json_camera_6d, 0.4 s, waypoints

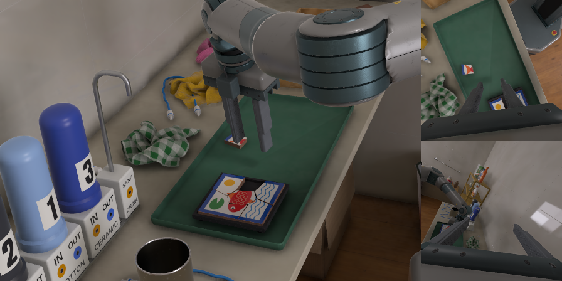R 135 -496 1265, -76 55 -36, -65 -65 39, 128. L 75 -3 1279, 18 77 61, 78 26 -56, 51. Base. Camera 739, -9 -85 -52
{"right": {"position": [0.135, -0.496, 1.265], "rotation": [0.020, -0.532, -0.847, -0.654, -0.647, 0.391], "gripper": 0.128}, "left": {"position": [0.075, -0.003, 1.279], "rotation": [0.594, -0.583, 0.554, 0.784, 0.263, -0.563], "gripper": 0.051}, "base": [0.000, 0.000, 0.000]}

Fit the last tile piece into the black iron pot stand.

{"right": {"position": [0.135, -0.496, 1.265], "rotation": [0.021, -0.532, -0.847, -0.654, -0.648, 0.390], "gripper": 0.128}, "left": {"position": [0.056, -0.035, 1.367], "rotation": [0.630, -0.466, 0.621, 0.771, 0.279, -0.573], "gripper": 0.051}, "base": [0.001, 0.000, 0.001]}
